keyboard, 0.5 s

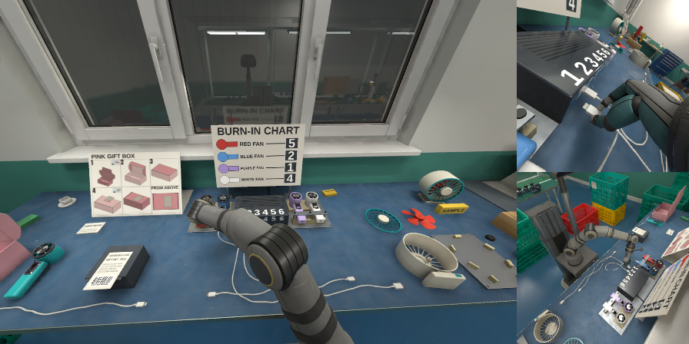R -69 561 455, 4 96 27, 100 -5 2, 4, tips 14 26 104, 13 49 105, 5 38 53. Base. Camera 618, 0 53 85, 100 0 0

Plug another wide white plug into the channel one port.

> w6 x4 thumb -1 -9 4 index -2 8 4
